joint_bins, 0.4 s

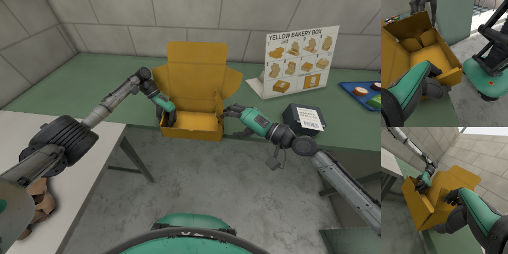R joints -3 46 -12 124 79 -27 -38, 453 -115 107, 44 46 -77, 52 57 64, 68, tips 15 4 124, 21 87 125, 4 89 125, -12 90 122, -27 92 108. L joints 60 21 -46 51 86 -100 -67, 499 145 23, -38 8 -92, 9 99 5, 3, tips 18 -36 125, 20 -54 125, 5 -54 125, -12 -53 120, -28 -52 109. Torso joints 258. Base. Head 4 46. Camera 122 4 505, 61 5 -79, 7 -100 -1

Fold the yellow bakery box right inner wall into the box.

129 127 127 128 126 128 130 187 128 128 128 127 129 128 128 128 128 128 128 128 128 128 128 128 128 128 128 128 128 128 0 128 128 128 128 128 128 128 128 128 128 128 128 128 128 128 128 128 128 128 128 128
